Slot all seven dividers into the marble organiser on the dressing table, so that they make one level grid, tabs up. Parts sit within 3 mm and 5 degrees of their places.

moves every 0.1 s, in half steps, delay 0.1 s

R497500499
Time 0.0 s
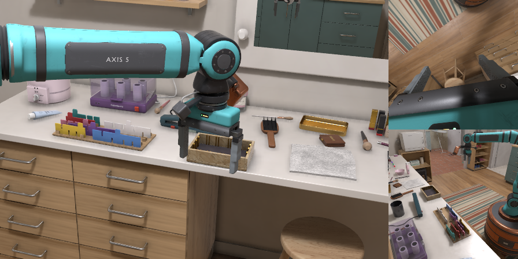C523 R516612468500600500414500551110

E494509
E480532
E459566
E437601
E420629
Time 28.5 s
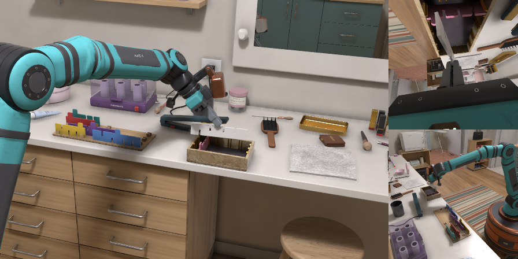C523 R529638579566575492512500599003

R504516491
R501514494498512500500
hold
R499506498
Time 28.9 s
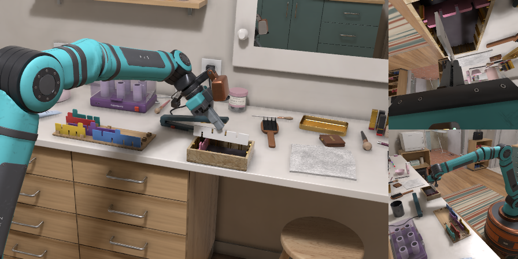C523 R530640578564575483527500596003

hold
hold
hold
R499506498
R498512499
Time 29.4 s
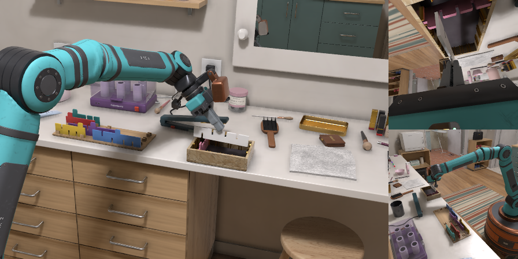C523 R530640578564575481528500596003

R498520499
R498524499502498499500
R498524499
R498522499
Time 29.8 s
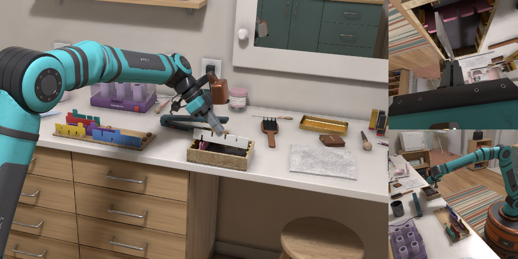C523 R530644578564575482527500596003

R498516501
R500514500
R501510498
R503506497
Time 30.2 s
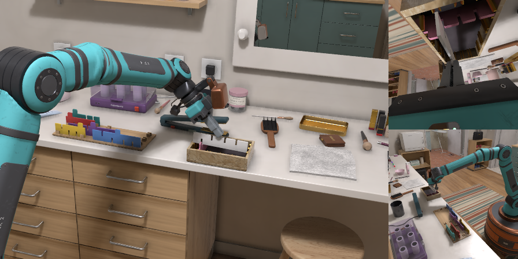C523 R530646578564575483527499596003

R503504497
R501504498
R499510498499500498500
R499514498
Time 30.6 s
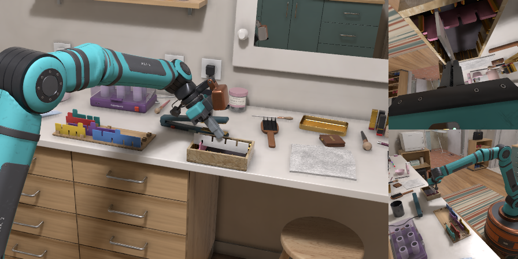C523 R531647578564575483527499596003

hold
hold
R499502498
hold
